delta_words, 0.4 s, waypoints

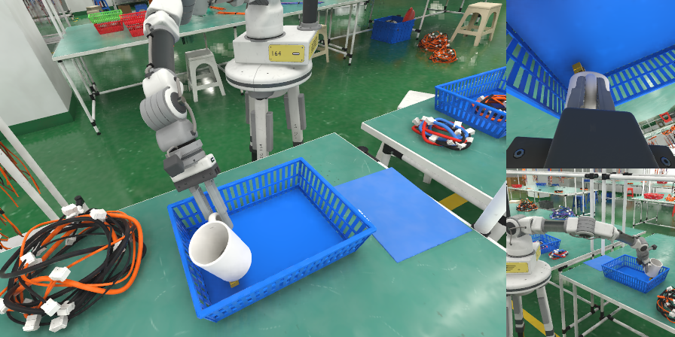R -95 412 327, 34 84 -42, 94 -34 8, 14. Camera 510, -5 64 77, 100 8 0

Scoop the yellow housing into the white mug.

R right 4 down 18 near 3 cw 1 tipright 1 close 14
